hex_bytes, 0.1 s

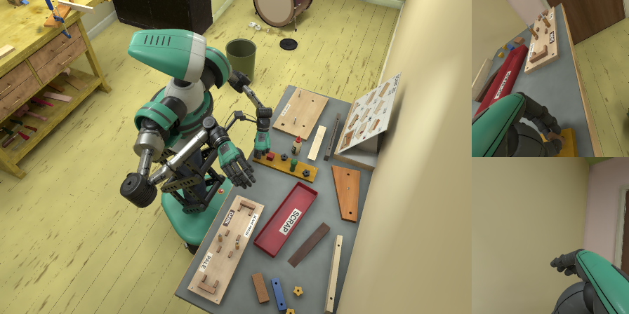R 52 894 585, 65 57 -50, -5 -63 -78, 96, tips 15 -12 123, 21 106 124, 4 106 125, -13 107 122, -28 104 102. L 113 1328 992, -1 100 0, 8 0 100, 4, tips 16 -37 124, 24 -55 126, 6 -55 126, -10 -40 61, -21 -40 55. Base. Camera 1375, 0 81 59, 100 0 0

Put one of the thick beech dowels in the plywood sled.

8008008008008008000008008008008008008008008008008008008008008008007D08327798287C57C7FFF8008008008008008008008008008008008007F98037EB800800800
